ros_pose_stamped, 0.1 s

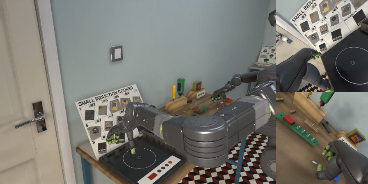R 478 -473 47, 0 0 -100, 100 10 0, 17, tips 17 23 107, 17 67 108, 6 44 74, -10 41 66, -21 39 59. L 453 470 134, 1 0 -100, -100 -1 -1, 96, tips 15 12 123, 21 -106 124, 4 -106 125, -13 -107 122, -28 -104 102. Base. Camera -135 940 627, 69 -65 -32, -69 -72 -2
right_pose: {position: {x: 0.4785, y: -0.4726, z: 0.0473}, orientation: {x: -0.671, y: -0.741, z: 0.000, w: 0.001}}
right_gripper: {position: 0.0172}
right_thumb: {thumb_x: 0.0168, thumb_y: 0.0233, thumb_z: 0.1066}
right_index: {index_x: 0.0172, index_y: 0.0674, index_z: 0.1077}
right_middle: {middle_x: 0.0063, middle_y: 0.0436, middle_z: 0.0743}
right_ring: {ring_x: -0.0098, ring_y: 0.0408, ring_z: 0.0663}
right_little: {little_x: -0.0210, little_y: 0.0393, little_z: 0.0593}
left_pose: {position: {x: 0.4525, y: 0.4697, z: 0.1345}, orientation: {x: -0.710, y: 0.704, z: -0.002, w: 0.002}}
left_gripper: {position: 0.0960}
left_thumb: {thumb_x: 0.0151, thumb_y: 0.0120, thumb_z: 0.1231}
left_index: {index_x: 0.0211, index_y: -0.1057, index_z: 0.1242}
left_middle: {middle_x: 0.0040, middle_y: -0.1062, middle_z: 0.1253}
left_ring: {ring_x: -0.0125, ring_y: -0.1069, ring_z: 0.1215}
left_little: {little_x: -0.0281, little_y: -0.1044, little_z: 0.1022}
base: {forward: 0.0000, left: 0.0000, turn_left: 0.000}

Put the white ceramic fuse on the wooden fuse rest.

right_pose: {position: {x: 0.4787, y: -0.4728, z: 0.0475}, orientation: {x: -0.671, y: -0.741, z: 0.000, w: 0.001}}
right_gripper: {position: 0.0090}
right_thumb: {thumb_x: 0.0179, thumb_y: 0.0295, thumb_z: 0.1066}
right_index: {index_x: 0.0176, index_y: 0.0632, index_z: 0.1077}
right_middle: {middle_x: 0.0059, middle_y: 0.0437, middle_z: 0.0747}
right_ring: {ring_x: -0.0098, ring_y: 0.0407, ring_z: 0.0658}
right_little: {little_x: -0.0208, little_y: 0.0393, little_z: 0.0594}
left_pose: {position: {x: 0.4524, y: 0.4697, z: 0.1344}, orientation: {x: -0.710, y: 0.704, z: -0.002, w: 0.002}}
base: {forward: 0.0000, left: -0.0001, turn_left: 0.000}
